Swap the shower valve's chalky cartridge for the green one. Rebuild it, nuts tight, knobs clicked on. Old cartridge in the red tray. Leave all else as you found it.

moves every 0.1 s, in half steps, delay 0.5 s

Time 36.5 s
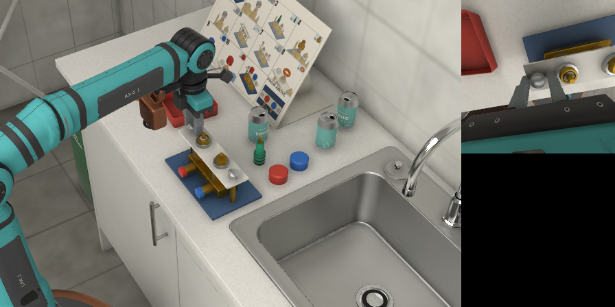C545 R483809582500600500554500416033

R498498498502636500500
R498498496502636500500
R498498499502638499500
R499498498500638500500
R499496498500636500500
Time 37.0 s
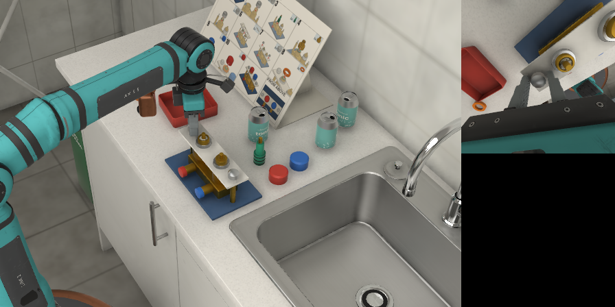C545 R483809583500600499492499400033

R498498499500636500500
R496498498501636498500
R497498497500636498500
R498498498500636498500
R500496498500636500500
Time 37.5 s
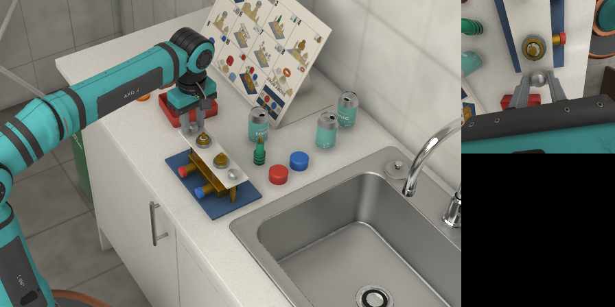C545 R483809583500600499409499458033

R499498498502636499500
R499498498502636499500
R497498497500636497500
R498496499498636499500
R498498499498636499500
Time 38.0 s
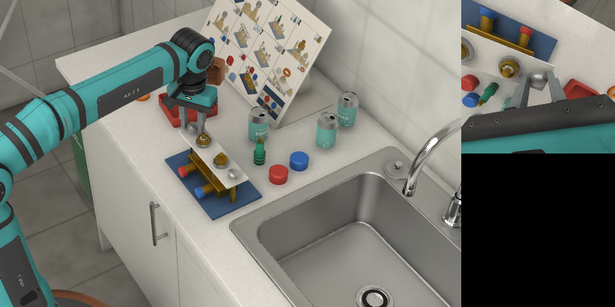C545 R483809582500600499418500557033

R498498500500630500500
R498498498500590500500
R498496499500546500500
hold
R499498498500500500467
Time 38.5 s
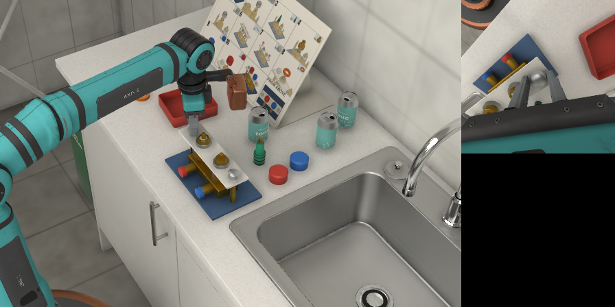C545 R483809582500600500508500600033

hold
hold
hold
hold
hold
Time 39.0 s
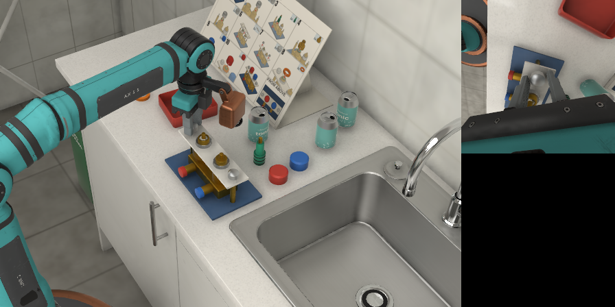C545 R483809582500600500547500588026

R499498498500454500500
R499498498500408500500
R499498498500370500500
R498498499500364500500
R498498498500364500500
R498498498500364500500
R499498497500364500500
